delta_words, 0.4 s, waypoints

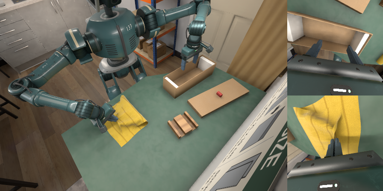R -211 647 350, 34 91 26, -70 42 -57, 2. L 211 539 620, 0 100 0, -82 0 -57, 80. Base. Camera 700, -7 79 61, 100 9 0

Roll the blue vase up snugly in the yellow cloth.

R left 17 down 26 near 13 tipaway 0 open 1 L right 0 B500500500
